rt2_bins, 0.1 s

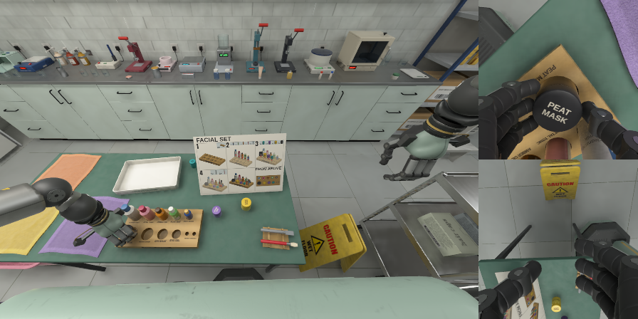R 410 -468 356, 1 0 -100, -100 -1 -1, 36, tips 0 -28 145, 23 26 146, 0 26 146, -23 26 146. L 332 450 68, 0 -3 -100, 70 71 -2, 48, tips 0 33 145, 23 -28 146, 0 -33 147, -23 -28 146. Base. Camera 130 -1 743, 64 -2 -77, -2 -100 0

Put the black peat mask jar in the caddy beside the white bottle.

0 128 128 128 128 128 128 182 128 128 128 128 128 128 128 128 128 128 128 128 128 127 126 128 128 128 189 128 127 127 128 128 128 128 128 128 128 128 128 128 128 128
